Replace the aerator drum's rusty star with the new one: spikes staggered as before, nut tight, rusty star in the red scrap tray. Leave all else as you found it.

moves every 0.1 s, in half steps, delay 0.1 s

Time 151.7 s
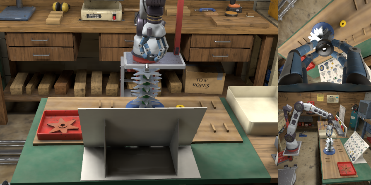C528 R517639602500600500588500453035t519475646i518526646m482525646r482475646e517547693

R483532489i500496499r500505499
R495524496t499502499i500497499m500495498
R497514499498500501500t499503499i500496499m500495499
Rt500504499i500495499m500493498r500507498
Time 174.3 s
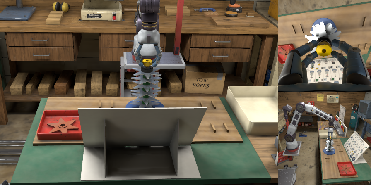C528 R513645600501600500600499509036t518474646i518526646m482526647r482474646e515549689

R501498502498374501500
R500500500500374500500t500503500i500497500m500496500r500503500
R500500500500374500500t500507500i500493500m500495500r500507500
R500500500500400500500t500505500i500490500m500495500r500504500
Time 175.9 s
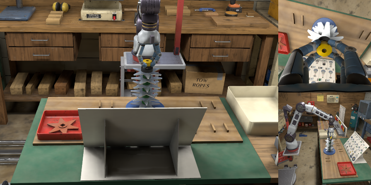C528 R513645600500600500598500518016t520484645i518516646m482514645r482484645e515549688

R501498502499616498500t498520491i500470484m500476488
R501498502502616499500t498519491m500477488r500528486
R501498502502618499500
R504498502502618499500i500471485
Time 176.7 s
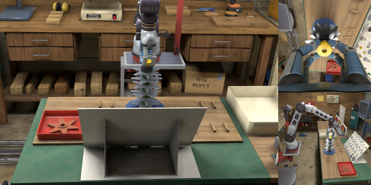C528 R513645600499600500508500400016t519484645i518516646m482514645r482484645e515549688

R506498501501616497500
R504498499502618499500
R504498499502618499500
R504498499500618500500
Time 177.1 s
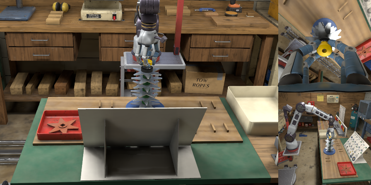C528 R513645600500600501432500427016t519484645i518516646m482514645r482484645e515549688

R504498499499618498500
R506498498499618498500t499518492i501471485m501477489r501527487
R506498498500616500500
R503498498500616500500
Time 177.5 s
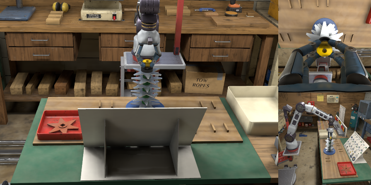C528 R513645601500600500400500501016t519484645i518517646m482515645r482484645e515549689

R503498498499618498500
R503498498499618498500i501471485m501477489r501525487
R503498498500618500500t499509497i501484494m501488496r501513495
R503498498500618500500t499500500i500499500m500499500r500501500
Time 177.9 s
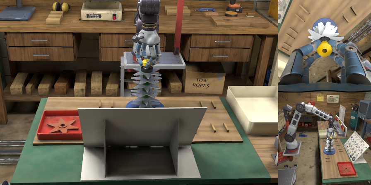C528 R513645601500600500434500575016t519484645i518517646m482515645r482484645e515549689

R502498499499592498500t500499500i500501500m500501500r500499500
R502498499499548498500
Rt500500499m500500499r500499499
Rt500500499i500500499
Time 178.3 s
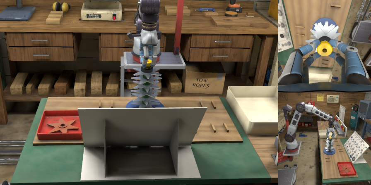C528 R513645600500600500480500598022t520482646i518520647m482518646r482483646e515549689

Rt500496499i500504499m500504499r500495500
Rt499492501i500507500m500507501r500491501
Rt499491501i500507500m500509501r500493501
R500500500500482500500t499496501i500504500m500505501
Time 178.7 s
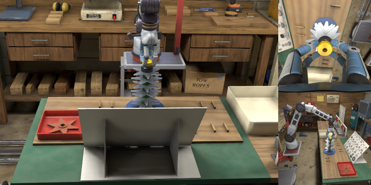C528 R514645600500600500480500598032t519476646i518524646m482522646r482477646e516549689

R500500500500436500500i500501501
R500500500500394500500i500499500
R500500500500376500500
R498500501498374501500i500499500r500499501
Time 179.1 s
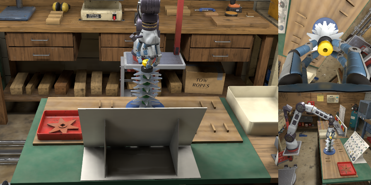C528 R514645600500600500435500576036t518474646i518527647m482526646r482475646e516549689

R498500501498374501500
R500500500498374501500
R500500500500374500500
R500500500500374500500
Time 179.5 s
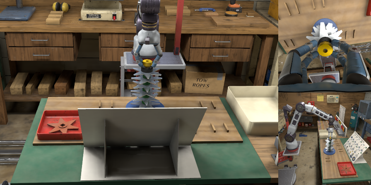C528 R513645600500600500400500496036t518474646i518526647m482526646r482474647e515549689

R500500500500374500500
R500500500498374501500
R500500500498374501500
R500500500498374501500
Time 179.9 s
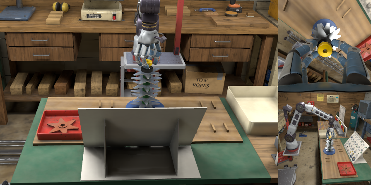C528 R513645600500600500441500420036t518474646i518526647m482526646r482474647e515549689

R500500500500374500500
R500500500501374502500
R500500500501374502500
R500500500500372500500
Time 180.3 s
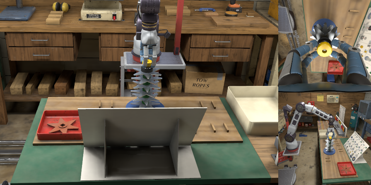C528 R513645600500600500526500403036t518474646i518526647m482526646r482474647e515549689

R500500500500374500500
R500500500498374501500
R500500500498374501500
R500500500500374500500
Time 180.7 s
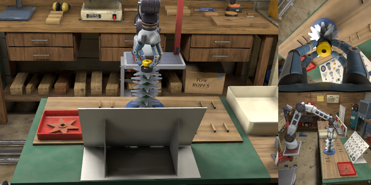C528 R513645600500600500592500460036t518474646i518526647m482526646r482474647e516549689

R500502500500374500500
R500500500500374500500
R500500500498374501500
R500500500498374501500t500502501i500497500m500498501r500503500
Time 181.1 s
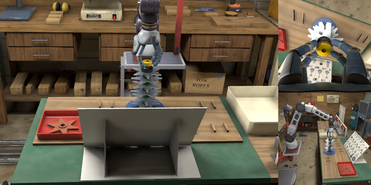C528 R513645600500600500588500547036t518474646i518526647m482526646r482474647e515549689

R500500500500374500500t500505501i500495500m500495501r500506500
R500500500500392500500t500508500i500495500m500491500
R500500500500438500500i500495500m500494500r500506500
R500498500498478501500t500500499i500495500m500494500r500506500
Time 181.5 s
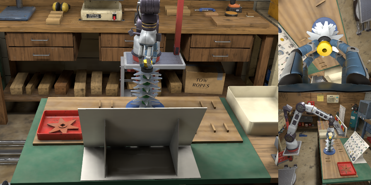C528 R513645600500600500525500597026t519479647i518521647m482519647r482479647e515549689

Rt500502500i500499500m500499500r500502500
Rt500511496i500486495m500486495r500513495
R500502500500518500500t500521492i500474488m500474488r500525488
R500500500502560499500t500521491i500471487m500473487r500526488
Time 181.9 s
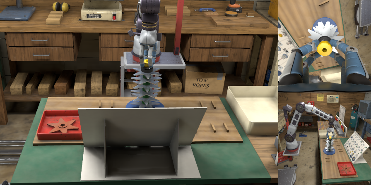C528 R513645600500600500525500597024t519480647i518521647m482516646r482484646e515549689

R498500501502598499500t499521491i500471486m500478489r500520490
R498500501502616499500t499523490i500469485m500479490r500519491
R499498503500620500500t499524489i500467483m500477488r500521489
R499498503502620499500i500466483r500522489
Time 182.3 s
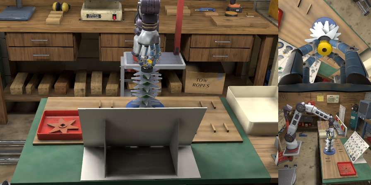C528 R513645600500600500586500552023t520481646i518520646m482512645r482488644e516549688

R501498504502618499500i500468484m500478488r500521489
R501498504502618499500t499523490i500469485m500479489r500521490
R502498506502618499500
R502498506501620497500m500480490r500520491
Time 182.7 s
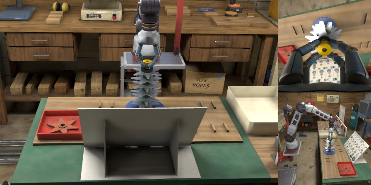C528 R513645600499600500598501482023t520481646i518519646m482511645r482488644e515549688

R503498505499620498500
R505498504500620500500
R505498504502618499500t499522490i500470485r500519491
R507498503501618497500
